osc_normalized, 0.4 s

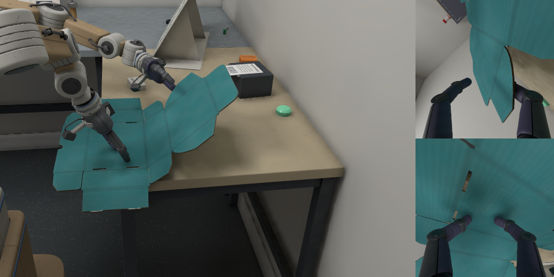R 468 -59 18, 39 15 -91, -41 91 -2, 41, tips 0 -33 146, 0 25 145. L 629 106 107, 44 -89 -8, 52 33 -79, 51, tips 0 34 146, 0 -33 147. Base. Camera 479 -1021 636, 18 84 -52, 98 -18 5

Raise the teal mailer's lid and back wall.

[-0.002, 0.001, -0.002, 0.003, 0.001, -0.006, -0.05, 0.000, -0.009, 0.002, 0.000, 0.041, 0.005, 0.002, -0.001, 0.003, 0.000, 0.000, 0.000, 0.27, 0.000, -0.006, 0.004, 0.000, 0.000, 0.000, 0.000, 0.000, 0.000]
